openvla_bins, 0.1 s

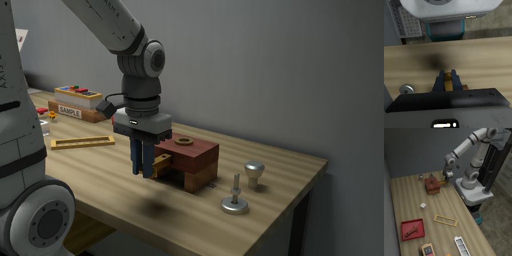R -99 84 765, -3 95 32, -83 -21 51, 16. Camera 393, 4 -95 -31

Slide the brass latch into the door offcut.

129 128 129 128 128 128 0
